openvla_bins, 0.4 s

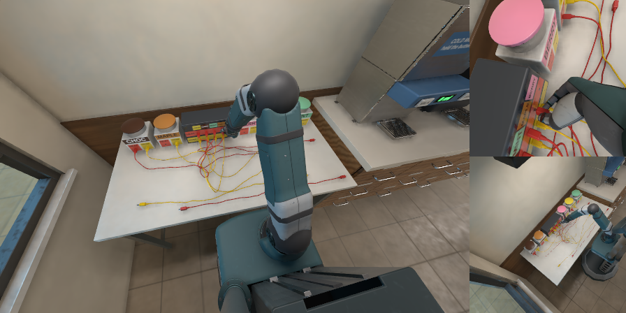R -65 -140 889, -69 -10 71, 65 33 68, 0, tips 14 37 124, 16 60 125, 6 45 63. Base. Head -12 55. Camera 733, 0 -57 -82

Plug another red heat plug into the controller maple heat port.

126 123 130 118 131 137 1 128 128 128 128 128 128 128 128 128 128 128 128 128 128
